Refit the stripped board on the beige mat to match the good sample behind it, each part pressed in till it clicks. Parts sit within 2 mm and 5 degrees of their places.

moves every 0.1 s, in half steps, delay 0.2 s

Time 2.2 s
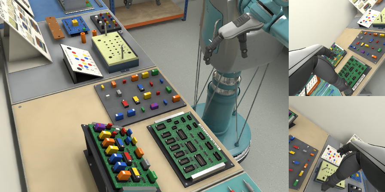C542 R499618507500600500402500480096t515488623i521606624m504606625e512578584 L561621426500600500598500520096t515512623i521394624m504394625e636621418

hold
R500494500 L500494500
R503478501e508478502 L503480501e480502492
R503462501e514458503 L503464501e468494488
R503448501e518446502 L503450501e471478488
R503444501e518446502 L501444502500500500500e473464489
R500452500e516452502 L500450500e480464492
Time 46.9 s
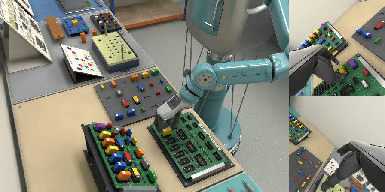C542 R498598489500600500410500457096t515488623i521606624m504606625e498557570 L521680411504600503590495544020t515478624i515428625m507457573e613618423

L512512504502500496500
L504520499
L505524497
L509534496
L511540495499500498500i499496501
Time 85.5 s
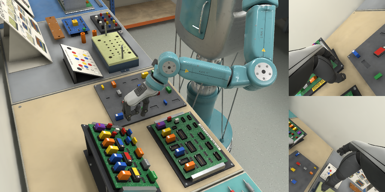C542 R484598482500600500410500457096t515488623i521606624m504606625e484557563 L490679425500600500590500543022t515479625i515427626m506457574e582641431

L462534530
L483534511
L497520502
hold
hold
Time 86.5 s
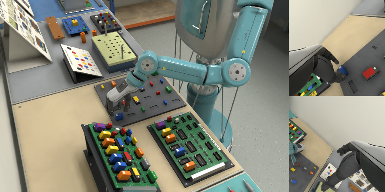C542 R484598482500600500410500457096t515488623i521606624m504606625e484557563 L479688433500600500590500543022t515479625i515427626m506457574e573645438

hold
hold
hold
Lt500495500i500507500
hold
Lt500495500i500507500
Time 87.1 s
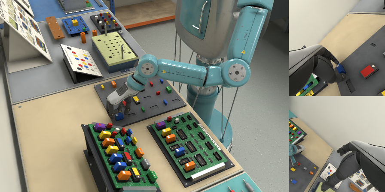C542 R484598482500600500410500457096t515488623i521606624m504606625e484557563 L479690433500600500590500543020t515478625i515428626m506457574e574646438

Lt500498499i500504499
L500490500t500493498i501508498m500500499
L500470500t501489497i502512496m500500497e500486488
L507448493t501487497i502513496
L522430479t501487497m500500497
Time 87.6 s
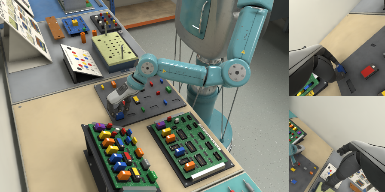C542 R483598482500600500410500457096t515488623i521606624m504606625e484557563 L479688433500600500590500543013t515474624i515434625m506457573e574646438

L542438463500500500500m500500497
L564464444m500500497
L579488431m500500497
L583498426
L583500426m500500497
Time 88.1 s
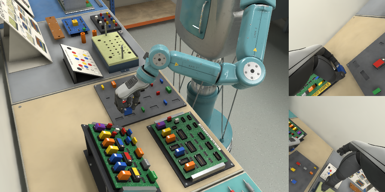C542 R484598482500600500410500457096t515488623i521606624m504606625e484557563 L491675422500600500590500543012t515473624i515435625m506457568e586638428

L583500426500498500500
L583500426m500500497
L583500426
L583502426
L583502426m500499499
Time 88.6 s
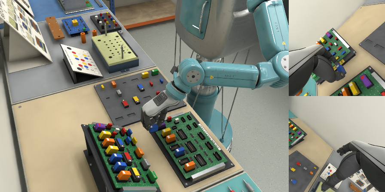C542 R484598482500600500410500457096t515488623i521606624m504606625e484557563 L513675402499600500590501544012t515473624i515435625m506457564e608627422

L580506429e552422485
L573514433
L555526449
L529540474
L510536493
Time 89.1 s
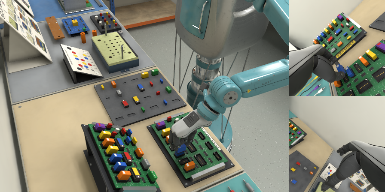C542 R484598482500600500410500457096t515488623i521606624m504606625e484557563 L532678385499600500590501544013t515473624i515435625m506456563e620610419

L503520501
hold
hold
hold
L497502499
L497504499500502500500
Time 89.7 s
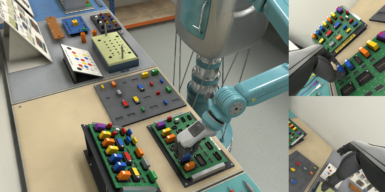C542 R484598482500600500410500457096t515488623i521606624m504606625e484557563 L534683384499600500590501544013t515473624i515435625m506456563e620613419

L499506498
L499506498
L500508500
L500508500
hold
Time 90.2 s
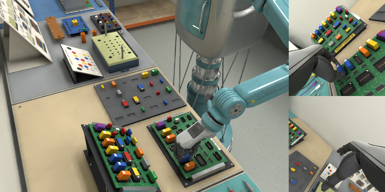C542 R484598482500600500410500457096t515488623i521606624m504606625e484557563 L533684384499600500590501543013t515473624i515435625m506456563e619615420

hold
Lt501490498i501509498m500499500
Lt500497499i500503499m500499500
Lt500501500i500499500m500501500
Lt500502500i500499500m500501500
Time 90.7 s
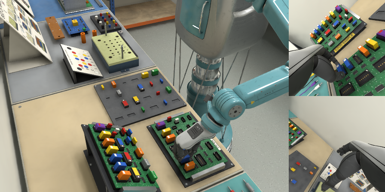C542 R484598482500600500410500457096t515488623i521606624m504606625e484557563 L533685384499600500590501543013t515473624i515435625m506455563e619615420

Lt500502500i500498500
Lt500502500i500498500
Lt500503500i500497500
Li500497500m500500501
Lm500501506
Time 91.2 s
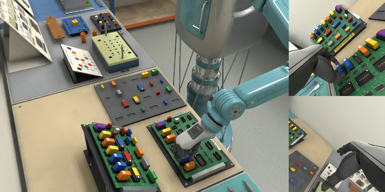C542 R484598482500600500410500457096t515488623i521606624m504606625e484557563 L533685384499600500590501543017t515476624i515432625m506456563e619615420

Li500498500m500501508
L500496500m500500508
L501478502503500493500m500499505
L504462502505500490500m500500502
L518470510507500486500m500500502
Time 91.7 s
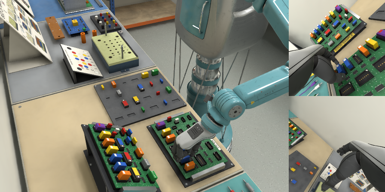C542 R484598482500600500410500457096t515488623i521606624m504606625e484557563 L533684384500600500590500543020t515478624i515429625m507457571e619614419

L533490514506500484500
L527506511505500490500
L511512502502500496500
L504520499
L505524497
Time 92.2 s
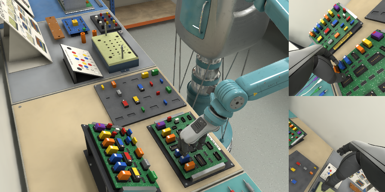C542 R484598482500600500410500457096t515488623i521606624m504606625e484557563 L539680386510599505590488543020t515478624i515428625m507457574e620608418

L509534496i500498501
L512542497501500497500i500496501
L516544499497500507500i499494502
L517544501493500514500i498491502
L518542502495500508500i498489503
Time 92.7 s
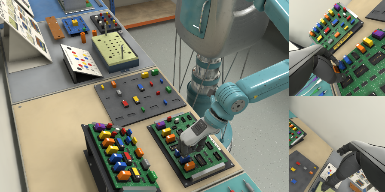C542 R484598483500600500410500457096t515488623i521606624m504606625e484557563 L538682385506600503590493543017t515478624i516435623m507457574e621609419

Li498487503
Li497486504
Li497484504
L516534502t500499500i498488503
L513510513502498492500
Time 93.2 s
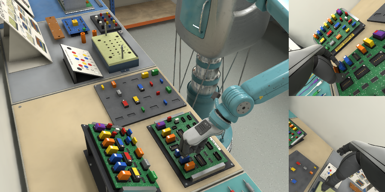C542 R484598483500600500410500457096t515488623i521606624m504606625e484557563 L538682385496600499591504542017t515478624i516436624m507457574e622606418

L504486528i498487502
L486482562
L469484592i500498500
L467494603502500499500i501505499
L466498598i501506499
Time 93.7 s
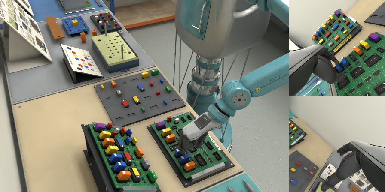C542 R483598482500600500410500457096t515488623i521606624m504606625e484557563 L536680394500600499590501543023t515477624i514422626m507457574e622599417

L466502598
L465500600
L464500602i500501500
L465500600i500501500
L465500600
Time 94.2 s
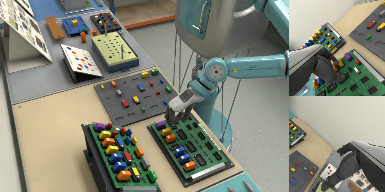C542 R484598482500600500410500457096t515488623i521606624m504606625e484557563 L528679421500600500590500543020t515477624i515428625m507457574e621621423

L465500600
L465500600
L465500600
L465500600
L465502600
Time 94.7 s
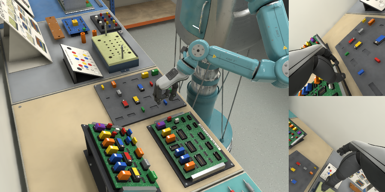C542 R484598482500600500410500457096t515488623i521606624m504606625e484557563 L518679447500600500590500543019t515477624i515429625m507457574e607643433

L466502601
L468500600
L466500598e431536562
L464502598e431530562
L465506597e436526566
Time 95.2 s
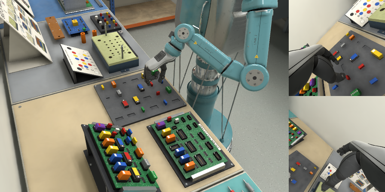C542 R484598482500600500410500457096t515488623i521606624m504606625e484557563 L510679471500600500590500543019t515477624i515429625m507457574e592655446

L468510590e447520566
L479526564e475512545
L489538534
L498530511
hold
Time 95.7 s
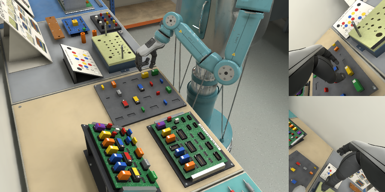C542 R483598483500600500410500457096t515488623i521606624m504606625e484557563 L502683495501600499590500543019t515477624i515429625m507457574e578661463

hold
L500500500
L500502500
L500510500
L500518500
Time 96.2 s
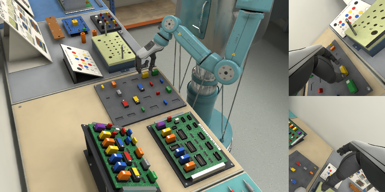C542 R484598482500600500410500457096t515488623i521606624m504606625e484557563 L502686496500600500590500543019t515477624i515429625m507457574e579662463

L500522500
L500518500
L500510500
hold
hold
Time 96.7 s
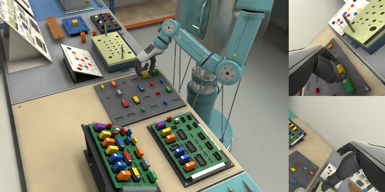C542 R484598482500600500410500457096t515488623i521606624m504606625e484557563 L502690496500600500590500543019t515477624i515429625m507457574e581662463

hold
Lt500496500i500504500
hold
Lt500496500i500505500
Lt500499500i500502500
Lt501494499i501507499m500500499
Lt501489497i502511497m500500497
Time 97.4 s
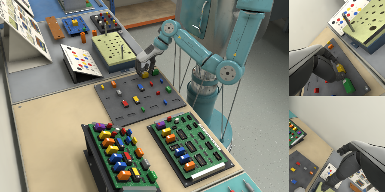C542 R484598482500600500410500457096t515488623i521606624m504606625e484557563 L502690496500600500590500543014t515474624i515432625m507457574e581662463

L500488500t501487497i502512497
L500468500t501487497i501512497m500500497
L504446488m500500497
L508430468m500500497
L515438440m500500497
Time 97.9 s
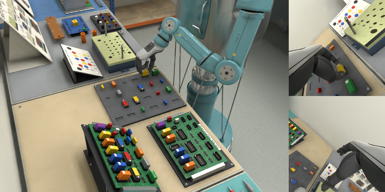C542 R484598482500600500410500457096t515488623i521606624m504606625e484557563 L502684495500600500590500543011t515472624i515434625m507457570e579661463

L523466411e531478434
L528490393m500500497e556472421
L529498388e568466422
L529500390498500501500t501489497m500500497e573460428
L529500390
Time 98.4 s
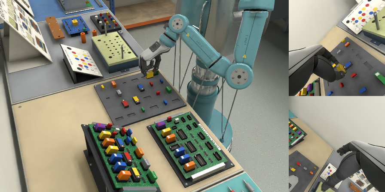C542 R484598482500600500410500457096t515488623i521606624m504606625e484557563 L508675472500600500590500543011t516472624i515434625m507457566e588655447

L529500390
L529500388i502511497m500499499
L529500388
L529500390
L529500390
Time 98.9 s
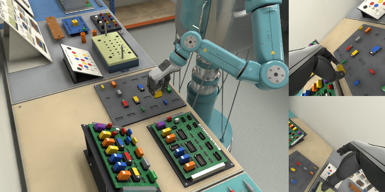C542 R484598482500600500410500457096t515488623i521606624m504606625e484557563 L515675443500600500590501543012t516472624i516434625m507456563e607641431

L529502390t500488497i501512496m500499499
L529502388
L529500388
L528504393
L525514400
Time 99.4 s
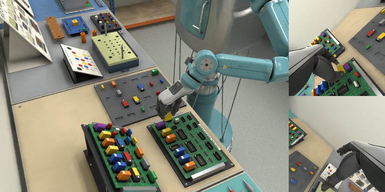C542 R484598482500600500410500457096t515488623i521606624m504606625e484557563 L522676416499600500590501543012t515472624i515434625m507455562e617627425

L522528424
L511540459498500501500
L504538488
L499520498
hold
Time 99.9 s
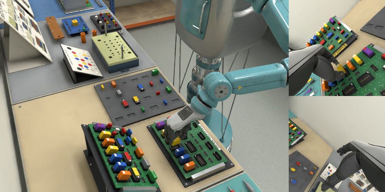C542 R484598482500600500410500457096t515488623i521606624m504606625e484557563 L527683397499600499590501543012t515472624i515434625m507455562e619622423

hold
L501500502
hold
L501502502499502503500
L500504500501502504500
L500506500
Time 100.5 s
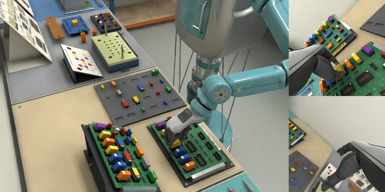C542 R483598482500600500410500457096t515488623i521606624m504606625e484557563 L527683397498600499591502542012t515472624i515434625m507455562e620622423

L500508500
L500508500
L500506500
hold
hold
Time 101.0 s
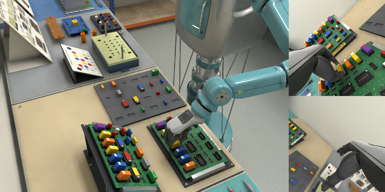C542 R484598482500600500410500457096t515488623i521606624m504606625e484557563 L527685397497600499591503542012t515472624i515434625m507455562e620623423

hold
Lt501494499i501506499
Lt500501500i500501500
Li500499500
Lt500501500i500498500
Lt500502500i500498500
Lt500503500i500497500
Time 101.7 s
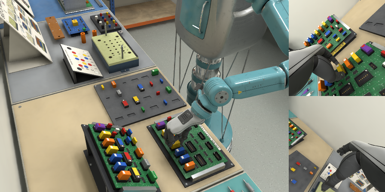C542 R484598482500600500410500457096t515488623i521606624m504606625e484557563 L527685397497600499591503542015t515474624i515433625m507455562e620623423

hold
Lt500503500m500501504
Li500499500m500501506
Li500499500
L500488500501500497500m499500506
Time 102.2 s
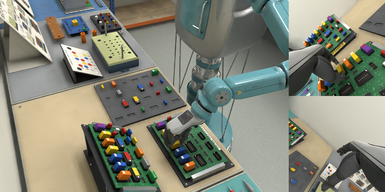C542 R484598482500600500410500457096t515488623i521606624m504606625e484557563 L527685397497600499591503542020t515477624i515430625m507455564e620623423

L500466500503500491500m499500506
L510462505508498483500
L528478513508498480500m500500503
L530498514508498483500
L517510508
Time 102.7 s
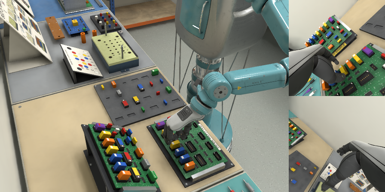C542 R483598482500600500410500457096t515488623i521606624m504606625e484557563 L529680398505600503590494543021t515478624i515428625m506456573e619618421

L506516501m500500501
L503522498
L507528496
L511536495i500497501
L514542496498500501500
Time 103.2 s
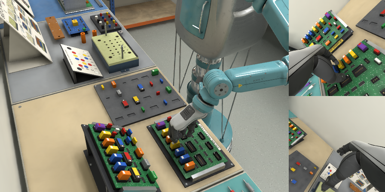C542 R484598483500600500410500457096t515488623i521606624m504606625e484557563 L532681399509599505590489543019t515478624i515431624m506457574e619618421

L516542499493500512500i499492503
L517542501492500513500i498490503
Li498489503
Li498487503
Li497486503
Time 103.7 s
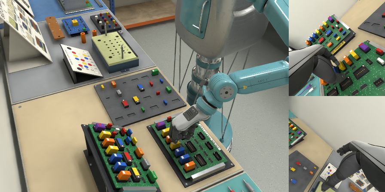C542 R484598483500600500410500457096t515488623i521606624m504606625e484557563 L531682399496600498591504542018t515478624i516435624m506456574e624617422

Li497485503
L510522505503506491500t501505500i497478503
L501496516503520491500i497475502
L481482536503538493500t500505500i497475501
L455484563501552497500i499483499
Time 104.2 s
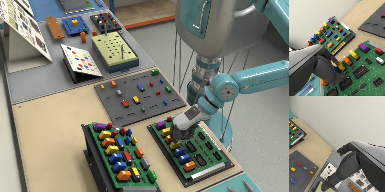C542 R484598483500600500410500457096t515488623i521606624m504606625e484557563 L532682400498600499592502539022t515480624i515430625m506456574e624614421

L446490581499560498500t500501500i501506499
L443498588502562499500i502513500
L442498586502564499500i502513500
L439498585500564500500
L439498585500564500500
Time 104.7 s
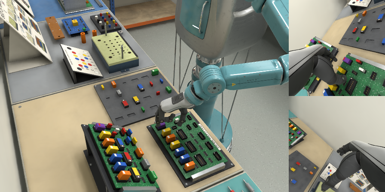C542 R484598482500600500410500457096t515488623i521606624m504606625e484557563 L520680418500600500600500491031t515484624i514419626m506456574e613622421

L442500586501562502500
L442500586501562502500
L440500584500562500500
L440502584500562500500
L444508582500562500500
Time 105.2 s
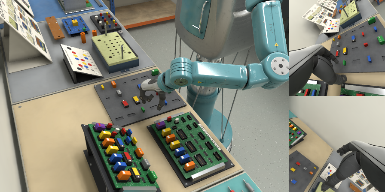C542 R484598482500600500410500457096t515488623i521606624m504606625e484557563 L505679441500600500578500438029t515484624i515422626m506456574e590634425

L455518566500552500500
L473534539500534500500
L489534517500518500500
L498520504
L498504501
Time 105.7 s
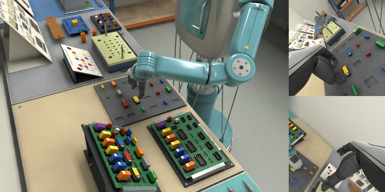C542 R483598482500600500410500457096t515488623i521606624m504606625e484557563 L494685457500600500544500410029t515484624i515422626m506456574e571638432

hold
hold
L502516499
L501530497
L502534499
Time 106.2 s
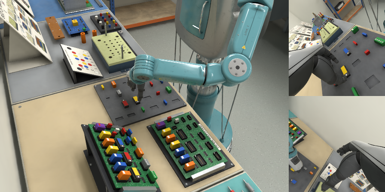C542 R484598482500600500410500457096t515488623i521606624m504606625e484557563 L494687457500600500543500410029t515484624i515422626m506456574e571639433

L500528500
L501518502
hold
hold
hold
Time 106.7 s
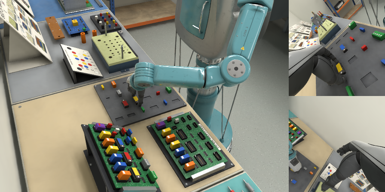C542 R484598482500600500410500457096t515488623i521606624m504606625e484557563 L494692457500600500543500410029t515484624i515423626m506456574e571640434

Lt500497500i500506500
hold
Lt500497500i500506500
Lt500496500i500504500
Lt500496500
L499502498t500499500i500504499
Lt500495499i501509498m500500499
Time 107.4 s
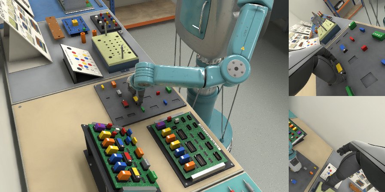C542 R484598482500600500410500457096t515488623i521606624m504606625e484557563 L494692457500600500543500410023t515480624i515428626m506456574e571640434

Lt501490498i502513497m500500497
Lt501487497i502514497
Lm500500497
L500490500i501513497m500500497
L500468500m500500497
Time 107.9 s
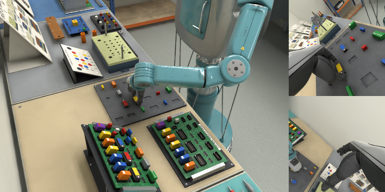C542 R484598482500600500410500457096t515488623i521606624m504606625e484557563 L494693457500600500543500410020t515478624i516430625m506456572e571640434

L506444491m500500497
L520428475
L536436450m500500497
L554464426
L565490412m500500497
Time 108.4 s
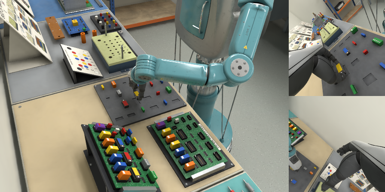C542 R483598482500600500410500457096t515488623i521606624m504606625e484557563 L496680454500600500543500410020t515478624i515430625m506456567e575635429

L568500407
L568500407
L570500409m500499498
L567500408
L567502408500500500500
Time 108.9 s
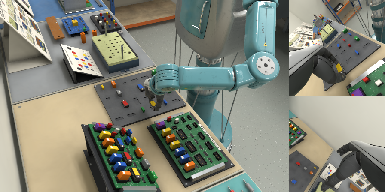C542 R484598482500600500410500457096t515488623i521606624m504606625e484557563 L513678431500600500543500410020t515478624i515430625m506456564e590629422

L568502407
L568500407
L568500407502500499500
L568500407
L565506412
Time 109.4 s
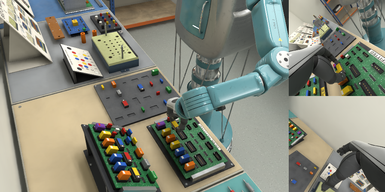C542 R484598482500600500410500457096t515488623i521606624m504606625e484557563 L531678406499600501543501410020t515478624i515430625m506455563e598623418

L562514416
L547526436
L524540467
L508538490
L501522497
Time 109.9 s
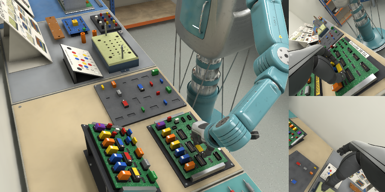C542 R484598482500600500410500457096t515488623i521606624m504606625e484557563 L546682386499600502543502410020t515478624i515430625m506455563e591621418

hold
L498500501
hold
hold
L498502501500502500500
